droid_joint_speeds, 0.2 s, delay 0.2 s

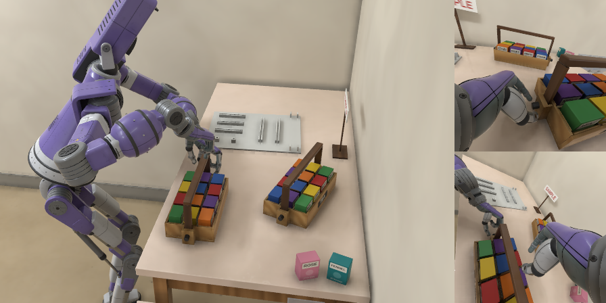R joints 119 110 -74 131 102 -67 0, 341 -361 222, 0 0 -100, 92 39 0, 16, tips 14 25 124, 15 69 125, 6 43 74, -10 40 66. L joints 77 19 -80 110 31 -48 86, 400 -190 40, -25 -64 -73, -93 37 -1, 16, tips 15 -25 124, 15 -69 125, 7 -43 72, -10 -40 66. Torso joints 432. Base. Camera 127 -1662 1064, 19 83 -53, 97 -23 0

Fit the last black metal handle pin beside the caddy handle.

[0.00, -0.01, 0.00, 0.00, 0.00, 0.00, 0.00, 0.83, 0.000, 0.000, 0.000, 0.000, 0.000, 0.000, 0.000, 0.000, 0.000, 0.000, 0.000, 0.000, -0.07, 0.06, 0.02, 0.19, -0.09, -0.11, 0.07, 0.83, 0.000, 0.000, 0.000, 0.000, 0.000, 0.000, -0.005, -0.005, 0.006, 0.000, 0.000, 0.000, 0.000, 0.000, 0.000, 0.00]
